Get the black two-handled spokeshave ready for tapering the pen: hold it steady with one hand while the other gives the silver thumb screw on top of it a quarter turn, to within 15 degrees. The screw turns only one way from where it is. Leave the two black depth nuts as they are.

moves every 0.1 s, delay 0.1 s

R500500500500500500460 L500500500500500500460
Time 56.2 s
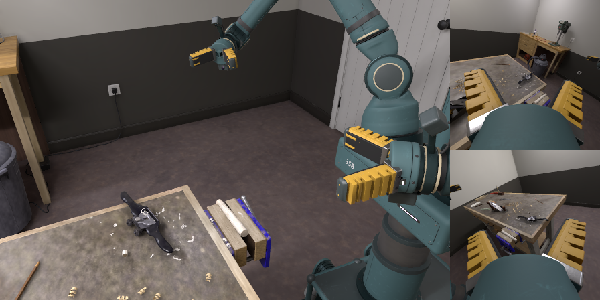C532 R489588506460514410409508541087e563521526 L543576364406507532532494595087e640507365

R497503494502500499460 L495504502499501499460
R493508485506500498460 L488511505498502498460
R488514472510501496500 L478520508496504497500
R484519462513501494460 L471527509495505495460
R481521457515502494462 L467532511494505494472
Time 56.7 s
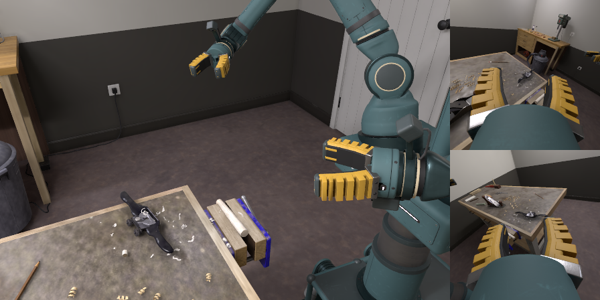C532 R485593495460528412410508543049e562520522 L535583366408513536536497593049e630509361

R480522456517502494500 L465533513494505494500
R480523454517502493500 L463534514494506494500
R480522455517502493500 L464533512494506494500
R480522454517502493500 L464534513493506494500
R480522455517501494500 L464534513493506494500
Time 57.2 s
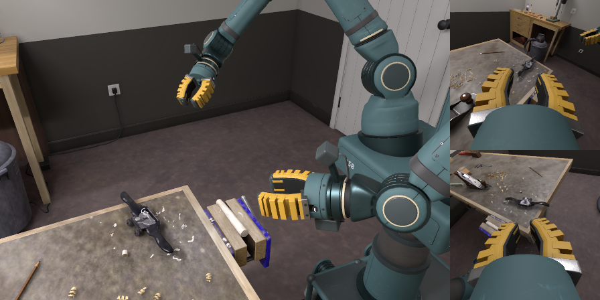C532 R475605472463556426412505547018e555520512 L516600373414527543546503589038e607518356

R480523455517501494500 L464534514494506494500
R480522455517502494500 L464534513494506494500
R481521455517502493500 L465533513494506495500
R481521455516502493500 L465533512493505495500
R480523454517502494500 L464534513493505494500
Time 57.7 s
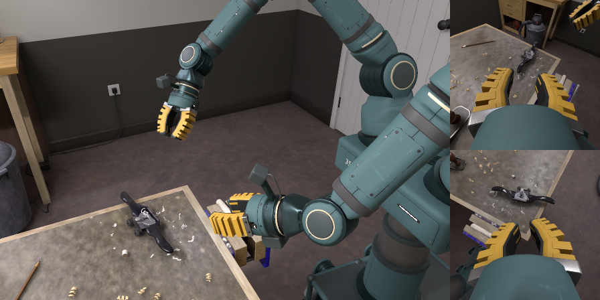C532 R464616448470579447413501550018e543525489 L497618380423541549556508582038e586531358

R480524455517502494500 L464534513493506494500
R480524455517502493500 L465534513494506494500
R480526457517502493500 L466535512494505494500
R482529460516502494500 L469535513494505494500
R483532464515502494500 L472535513494505495500
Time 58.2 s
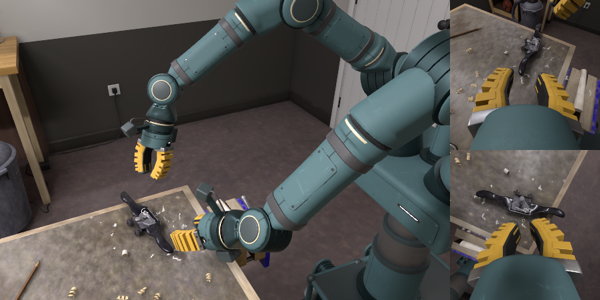C532 R454630425479594474414495552018e536543453 L479637387433554551566510575038e568547365

R487528474512501496500 L479529510495504496500
R491523482508501497500 L487522507497503497500
R495513491505501499500 L493512504498501499500
R498506497 L497506502499500500500
R499502499501500500500
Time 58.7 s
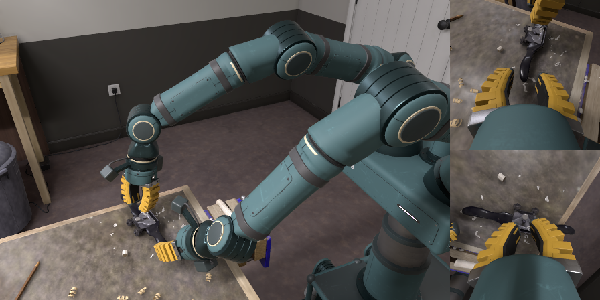C532 R450640417484598488415492552018e533560442 L472647391438560551569511571038e561557370

hold
hold
hold
L499501501
R500503499 L494505505
R499506499 L488510510e490512513
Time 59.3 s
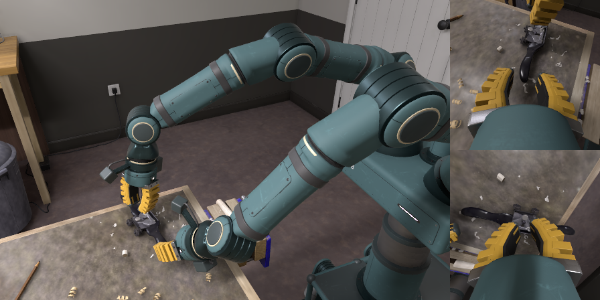C532 R449640417484598488415492552018e533561442 L472647391438559551569511571038e560558371

R498510500499500500500 L487511511499501500500e489514515
R497510500 L489509510e492512511
R498509500 L492507507e495510505
R499506499 L493505506
L496503503
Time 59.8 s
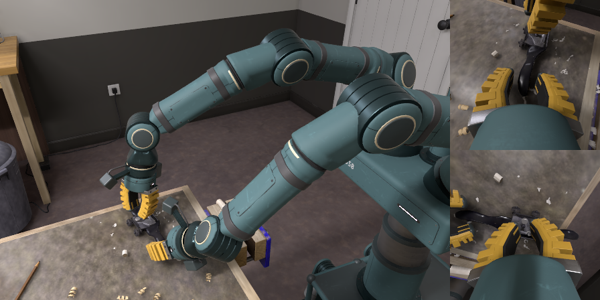C532 R448644416484598488415493552018e532564443 L466652396439560551570512570038e557564376

R500501500
hold
hold
L500500500500500499474
hold
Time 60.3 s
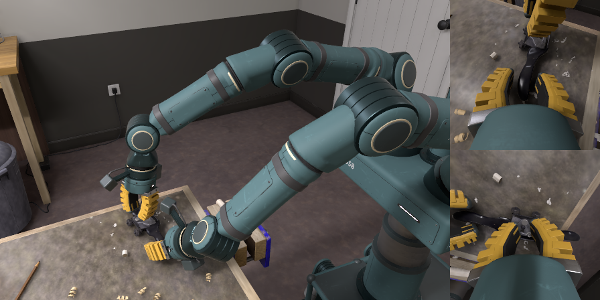C532 R448645416484598488415493552018e531564443 L466652396439560551570512570038e556564376

L500500500500500500500
hold
hold
hold
hold
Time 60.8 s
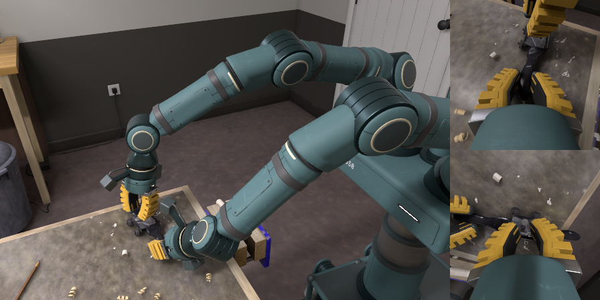C532 R448645416484598488415493552018e531564443 L466652396439560551570511570018e556564376

L499500500500500500494
hold
hold
hold
R498507499
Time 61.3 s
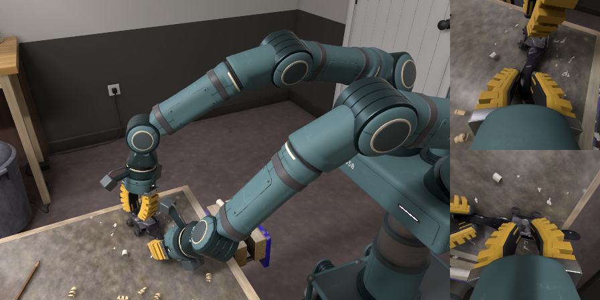C532 R448645416484598488415493552018e531564443 L466652396439560552570511570018e556564376

R497513498500499500500 L500500500
R498515498
R498511498
R499509498
R498508499
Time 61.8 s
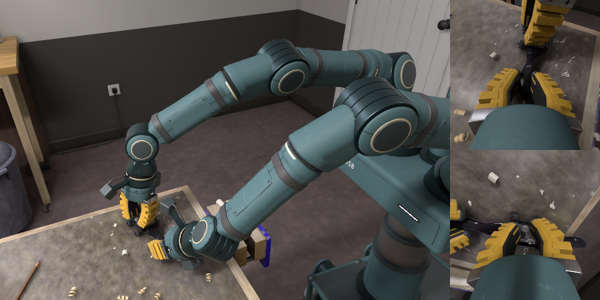C532 R448650415484598487415493551018e530569442 L466652396439560552570511570017e556564376

R498508499
R498508500501500500500
R499508500501500500496
hold
hold
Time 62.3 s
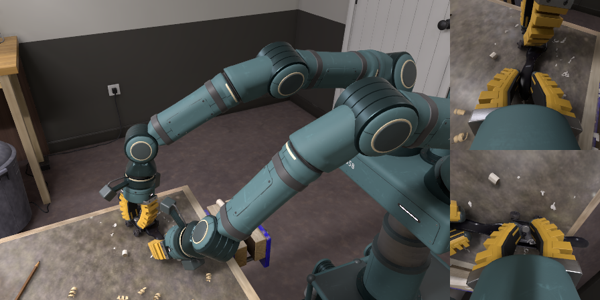C532 R447650415485598488414493551017e530570443 L466652396439560552570511570017e556564376

hold
hold
hold
R499507500500500500490
hold
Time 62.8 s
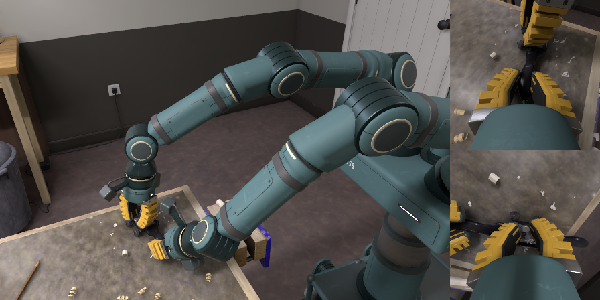C532 R447650415485598488414493551013e530570443 L466652396439560552570511570017e556564376

R499509500500500501495
R499509500500500501495
R499509500
hold
hold
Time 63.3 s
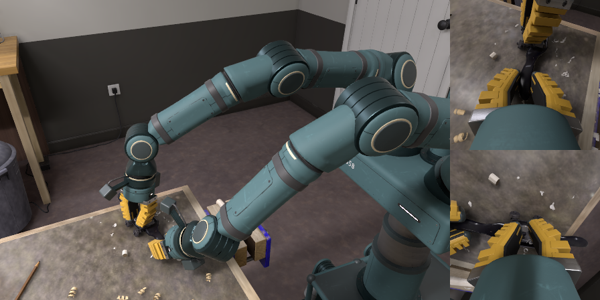C532 R447650415484598488414493551009e530570443 L466652396439560552570511570017e556564376

hold
R499509500501497500500
R499509500502492501500
R499509500503484502500
R500509500504478503490
R499509501505472504500
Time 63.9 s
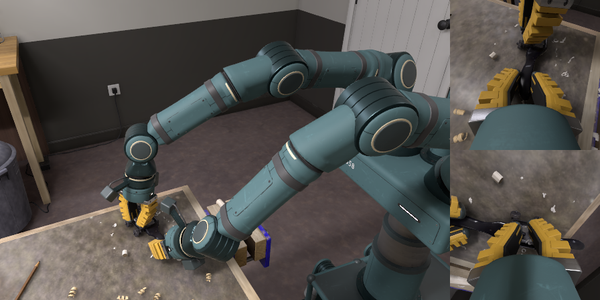C532 R447650415485598487408490537009e529570443 L466652396439560552570511570017e556564376

R500509502506465505500
R500508502507460505500
R501508502507458505500
R500508501507457505500
R500508501508456505500
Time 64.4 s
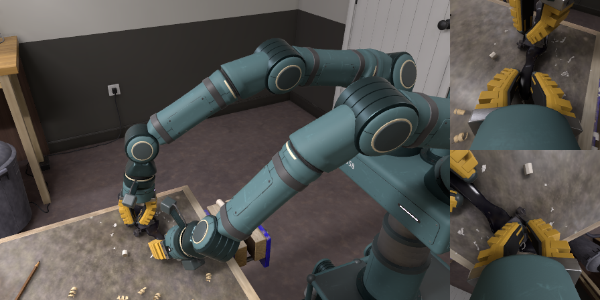C532 R447650415483598487406481473004e528569447 L466652396439560552570511570017e556564376

R500508501508458504500
R500508501507463504500
R500508501506468504500
R501508501505473503500
R501508501504480502500
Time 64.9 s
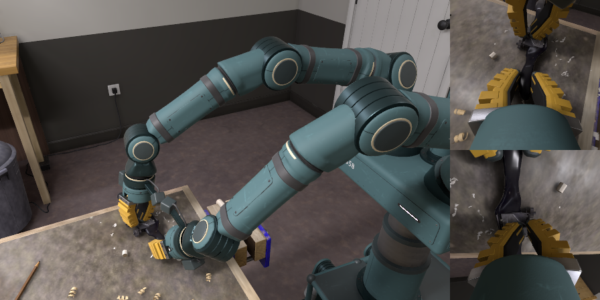C532 R447650415484598487444480420004e527569449 L466652396439560552570511570017e556564376

R501508501503486501500
R501508501502491500500
hold
hold
R501508501500500499510 L499500500500499500522
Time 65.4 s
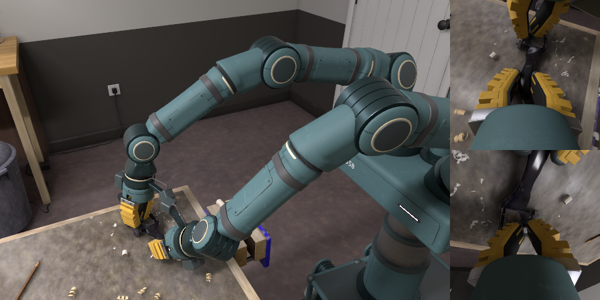C532 R447650415484598488459482410004e526569450 L466652396439560552570511570017e556564376

R501508501500500499509
hold
hold
L499500499
hold
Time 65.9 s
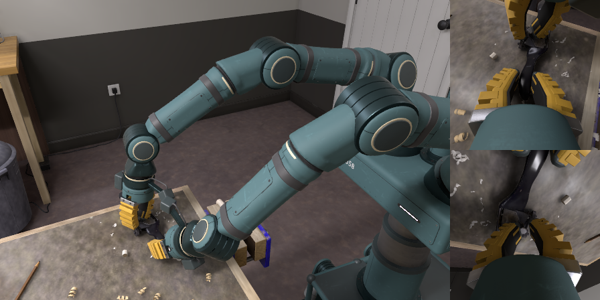C532 R447650415484598487459482410016e526569450 L466652396439560551570512571037e556564376

R501507503 L500501500
R502500503 L504497497
R504491505500500500500 L509492493
R507477505499500503500 L514486490
R511465506498500506500 L518481488
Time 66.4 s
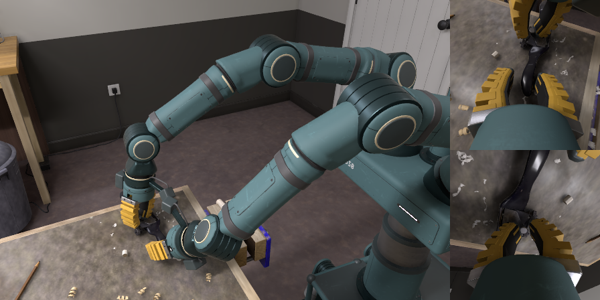C532 R448648416484598488459482410016e528562451 L468650394439560551570511571038e559560374

R517465508496500510500 L524476491
R520470510494500514500 L528473494
R522474510493500515500 L529472498
R521477509493500514500 L527474500
R516483507495500511500 L520479500
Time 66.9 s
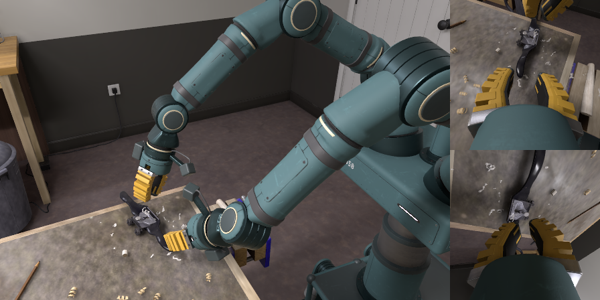C532 R457631420463591479465466413017e539536459 L481637391438560551570511571038e569543369

R510489505497500508500 L513487501
R505495502498500504500 L506494501
hold
hold
hold
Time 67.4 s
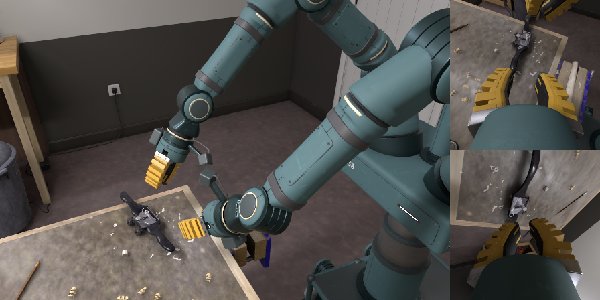C532 R461627422454585475469458415017e542531462 L486631391439560551570511571038e572539368

hold
hold
hold
hold
hold
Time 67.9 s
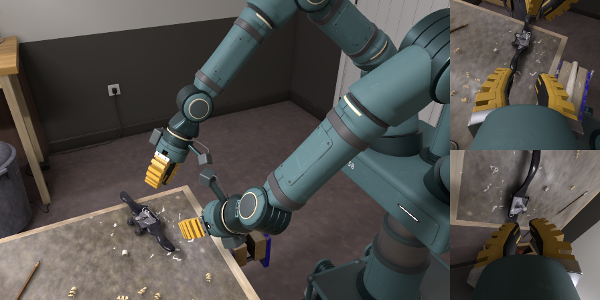C532 R461627422455585475469458415017e542531462 L486631391439560551570511571038e572539368

hold
hold
hold
hold
hold
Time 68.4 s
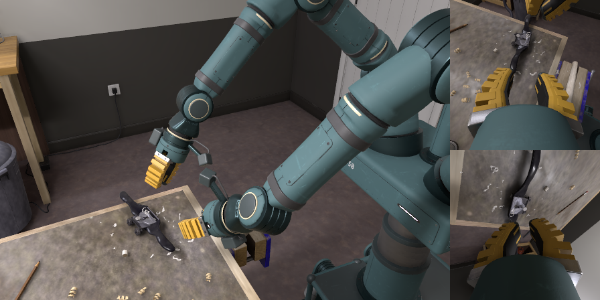C532 R461627422455585475469458415017e542531462 L486631391439560551570511571038e572539368

done
